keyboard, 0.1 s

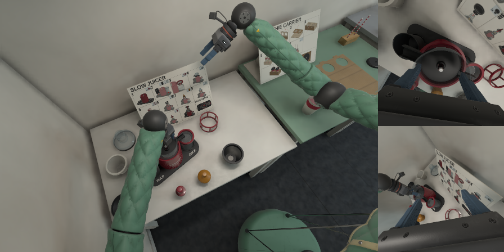R 33 577 638, -71 66 -25, 0 36 93, 91. L -147 781 324, 0 100 0, 64 0 77, 89. Base. Camera 972, -4 88 47, 100 5 0

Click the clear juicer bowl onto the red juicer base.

L> f2 z13
